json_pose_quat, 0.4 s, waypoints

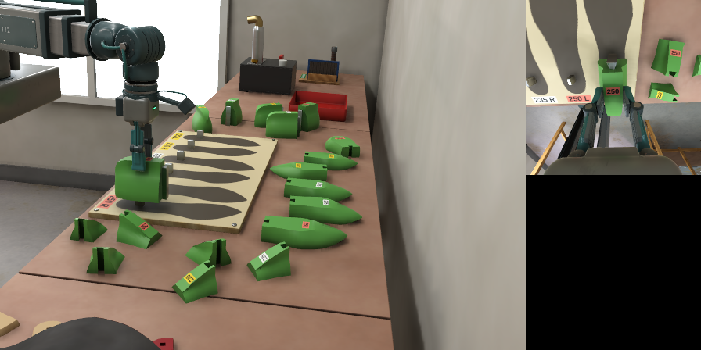R 531 -225 111, 0 0 -100, 0 -100 0, 29. Camera 907 -1310 493, -11 94 -33, 99 14 5
{"arm": {"position": [0.531, -0.225, 0.111], "rotation": [0.002, -1.000, 0.001, 0.000], "gripper": 0.029}}

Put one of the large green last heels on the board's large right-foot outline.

{"arm": {"position": [0.531, -0.225, 0.090], "rotation": [0.001, -1.000, 0.004, 0.000], "gripper": 0.000}}
